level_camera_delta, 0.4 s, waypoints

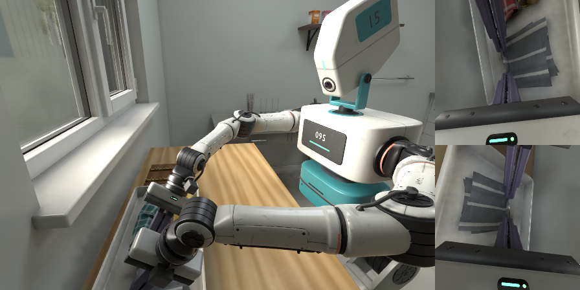R -187 445 441, -43 74 -51, -83 -54 -9, 3. L -175 448 356, -55 81 21, 84 54 8, 3. Base. Camera 485, -1 34 94, 100 1 0

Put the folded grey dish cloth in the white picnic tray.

R492506499500500503515 L493507499500500500497 B499500500
